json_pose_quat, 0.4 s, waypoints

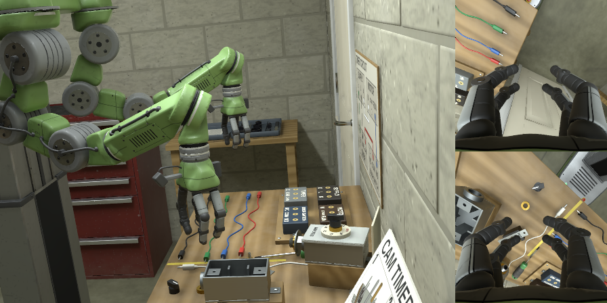R 428 -316 123, -2 -4 -100, -60 80 -2, 50, tips 18 -39 147, 18 28 147, -18 28 147, -18 -28 147. L 435 303 149, -1 0 -100, -45 89 0, 52, tips 18 39 147, 18 -29 147, -18 -29 147, -18 29 147. Base. Camera 649 -1298 544, -15 96 -25, 99 12 -10
{"right": {"position": [0.428, -0.316, 0.123], "rotation": [0.014, 0.319, -0.948, 0.015], "gripper": 0.050, "thumb": [0.018, -0.039, 0.147], "index": [0.018, 0.028, 0.147], "middle": [-0.018, 0.028, 0.147], "ring": [-0.018, -0.028, 0.147]}, "left": {"position": [0.435, 0.303, 0.149], "rotation": [0.004, 0.232, -0.973, -0.001], "gripper": 0.052, "thumb": [0.018, 0.039, 0.147], "index": [0.018, -0.029, 0.147], "middle": [-0.018, -0.029, 0.147], "ring": [-0.018, 0.029, 0.147]}, "base": [0.000, 0.000, 0.000]}

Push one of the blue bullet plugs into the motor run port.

{"right": {"position": [0.432, -0.289, 0.115], "rotation": [0.019, 0.413, -0.911, 0.017], "gripper": 0.022, "thumb": [0.018, -0.019, 0.147], "index": [0.018, 0.016, 0.147], "middle": [-0.018, 0.016, 0.147], "ring": [-0.018, -0.016, 0.147]}, "left": {"position": [0.436, 0.304, 0.148], "rotation": [0.004, -0.211, -0.977, -0.001], "gripper": 0.022, "thumb": [0.018, 0.019, 0.147], "index": [0.018, -0.017, 0.147], "middle": [-0.018, -0.017, 0.147], "ring": [-0.018, 0.017, 0.147]}}
